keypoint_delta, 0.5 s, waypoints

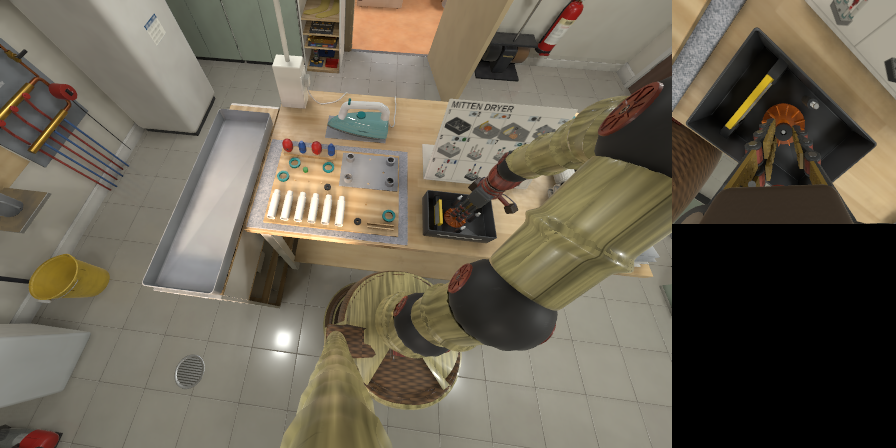R 460 745 355, 0 100 0, 80 0 60, 25. Base. Camera 802, 0 92 38, 100 0 0

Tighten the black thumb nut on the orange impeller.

R499500501518500536481500462 B500500500
